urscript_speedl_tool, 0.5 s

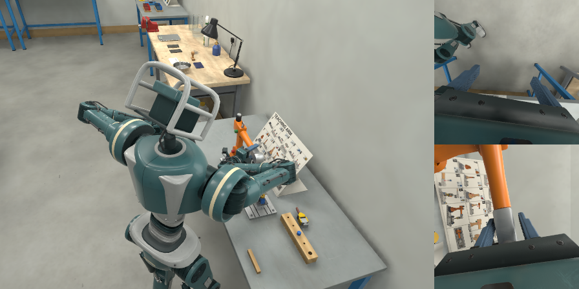R 232 921 1126, 72 1 69, 0 -100 1, 50. L -249 1026 1157, 0 100 0, -17 0 99, 110. Base. Camera 1956, 3 62 78, 100 -5 0

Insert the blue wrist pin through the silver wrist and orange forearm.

speedl(in_tool([-0.001, 0.000, -0.075, 0.00, 0.00, 0.00]), a=5) # right
rq_move(140) # right
speedl(in_tool([0.000, 0.000, 0.000, 0.00, 0.00, 0.00]), a=5) # left
rq_move(0) # left
set_base([0.000, 0.000, 0.000])
